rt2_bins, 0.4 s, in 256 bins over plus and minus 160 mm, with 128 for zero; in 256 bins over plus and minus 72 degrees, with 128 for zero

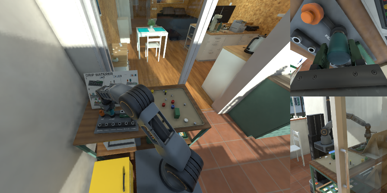R 475 365 88, 3 4 -100, 83 -55 0, 44. Base. Head -7 47. Camera 19 157 693, 68 -8 -73, -12 -99 0

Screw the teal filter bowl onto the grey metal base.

0 127 127 122 132 125 128 162 128 128 128 128 128
